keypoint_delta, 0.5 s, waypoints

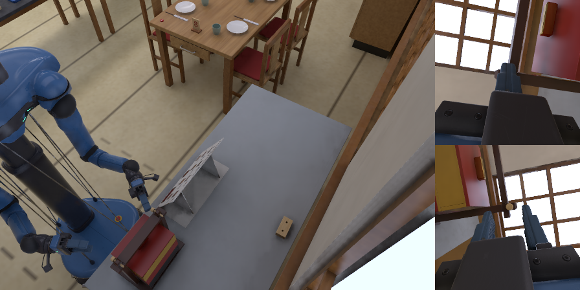R -515 1230 381, 100 0 -6, 0 -100 0, 44. L -299 1231 545, 45 0 -89, 1 100 0, 0. Base. Camera 1531, 0 82 58, 100 0 0

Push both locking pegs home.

R500500500500500500500500500 L503500498 B500500500
